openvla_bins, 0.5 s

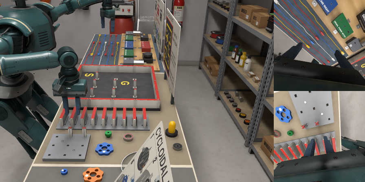R -234 74 975, -2 89 46, -100 -1 -2, 29. L -187 -406 1724, -3 89 45, 59 38 -72, 110. Base. Camera 1448, 3 -89 -45

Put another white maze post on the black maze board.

126 152 102 128 128 128 68 128 128 128 128 128 128 255 128 128 128
